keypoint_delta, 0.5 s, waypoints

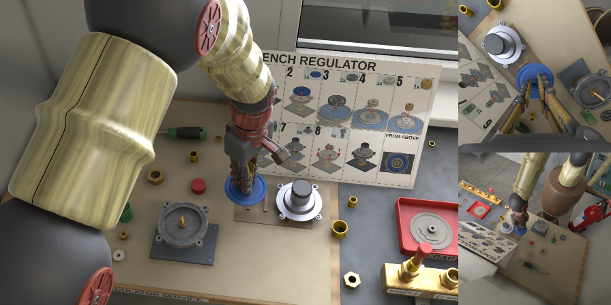R 42 843 577, 0 100 1, -67 1 -74, 15. Camera 950, 0 79 61, 100 -1 0

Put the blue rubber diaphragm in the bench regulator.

R416469445503500480493500519
